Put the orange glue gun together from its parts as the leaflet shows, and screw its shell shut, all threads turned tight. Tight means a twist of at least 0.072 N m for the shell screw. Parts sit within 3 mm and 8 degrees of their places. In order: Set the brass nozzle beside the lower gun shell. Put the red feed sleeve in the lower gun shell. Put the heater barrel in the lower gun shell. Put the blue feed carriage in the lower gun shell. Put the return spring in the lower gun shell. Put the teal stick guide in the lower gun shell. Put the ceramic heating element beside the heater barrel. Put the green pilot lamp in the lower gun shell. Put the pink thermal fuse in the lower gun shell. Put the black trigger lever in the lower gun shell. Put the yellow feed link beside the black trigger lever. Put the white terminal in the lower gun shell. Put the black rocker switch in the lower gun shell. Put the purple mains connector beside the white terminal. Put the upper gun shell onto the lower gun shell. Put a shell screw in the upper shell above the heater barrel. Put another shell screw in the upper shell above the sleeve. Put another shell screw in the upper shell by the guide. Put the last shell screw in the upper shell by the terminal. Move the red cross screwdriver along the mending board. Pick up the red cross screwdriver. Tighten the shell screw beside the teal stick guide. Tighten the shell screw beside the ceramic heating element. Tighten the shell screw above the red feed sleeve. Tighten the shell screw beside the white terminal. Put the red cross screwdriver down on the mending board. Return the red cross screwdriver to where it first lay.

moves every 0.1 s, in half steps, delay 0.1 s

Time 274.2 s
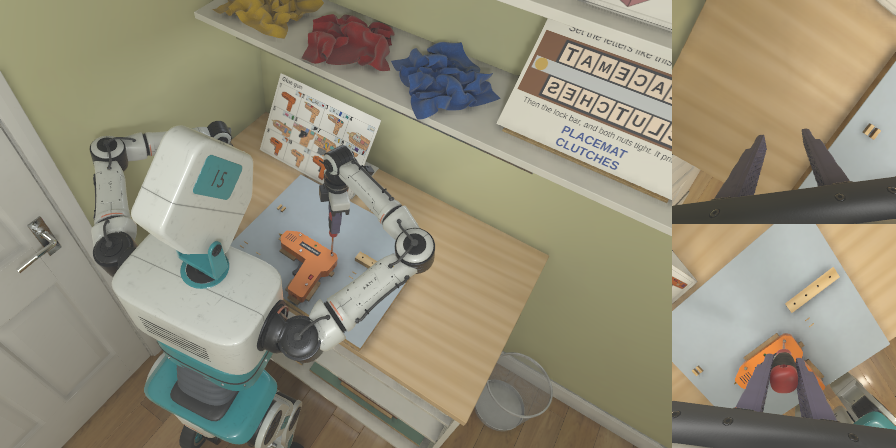C553 R510782464499600500498500400033e552720402 L425814519500600500599500513055e359736484

R502510500498602498500
R502510500498564498500
R502510498500526500500
hold
hold
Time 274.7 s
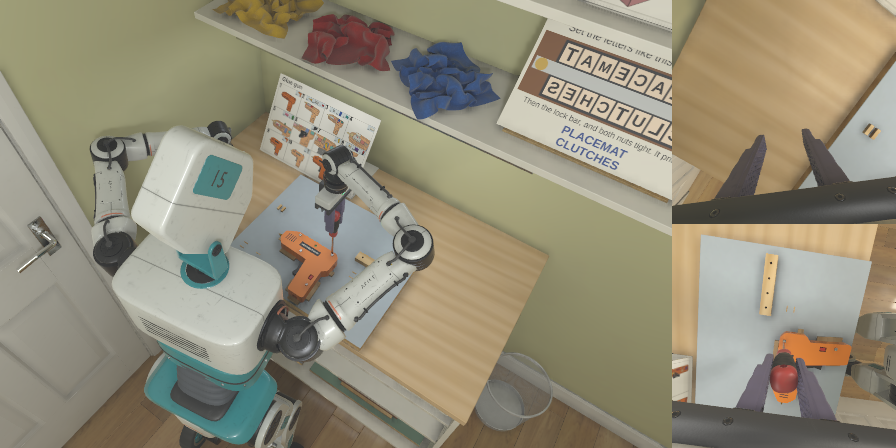C553 R510782464500600501442500418033e552718401 L425814519500600500599500513055e359736484

R502510500498490498500
R502508500498480498500
R502498500498484500500
R504486499500492500500
R500478500500488500500
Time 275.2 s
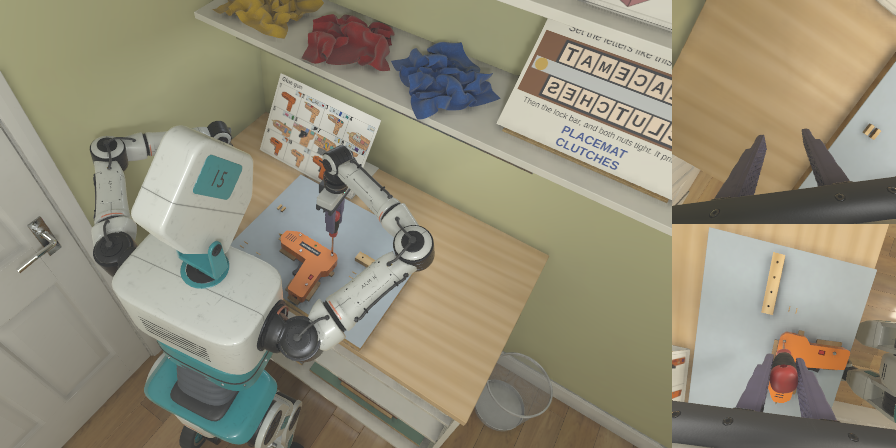C553 R510782464500600500452500412033e552718402 L425814519500600500599500513055e359736484

R498478500500474500500
R500488500500446500500
R502496500500418500500
R500500500500400500500e502510502
R500500500500394500500
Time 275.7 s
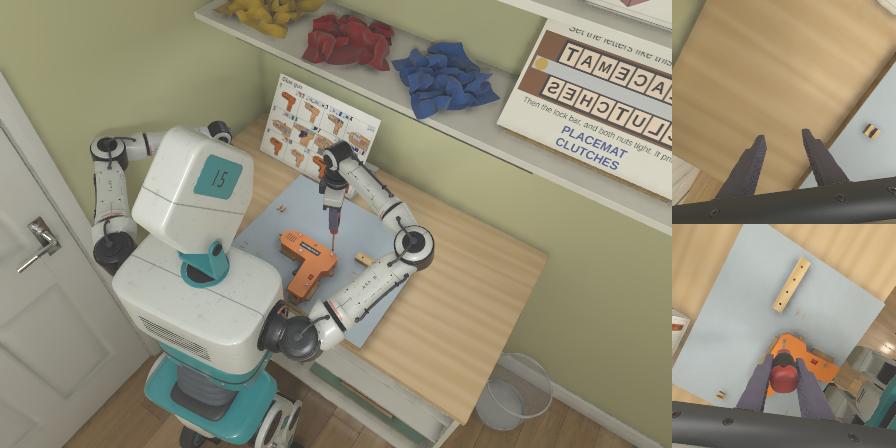C553 R510778464500600500499500400033e552719402 L425814519500600500599500513055e359736484

R500500500500390500500
R500500500500390500500e504512502
R500500500500390500500
R500500500500390500500
R500500500500388500500
